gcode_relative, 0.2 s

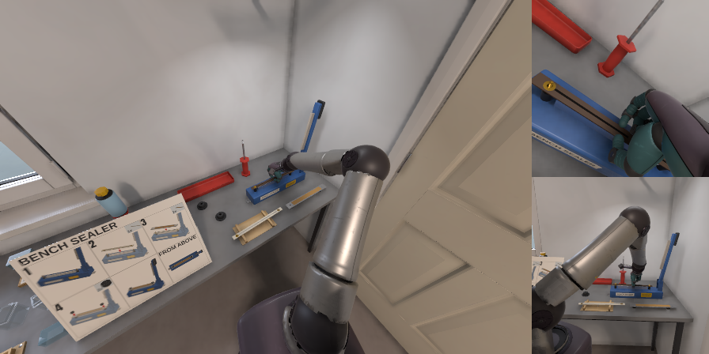R 675 -117 812, 7 2 -100, 96 28 7, 4, tips 18 32 107, 19 59 108, 6 44 68, -10 40 60, -21 40 54. Base. Camera 23 128 1461, 71 -22 -67, -29 -96 0

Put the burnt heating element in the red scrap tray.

G91 G1 X-0.1 Y-0.1 Z1.7 A0.0 B0.0 C0.0 S0.0
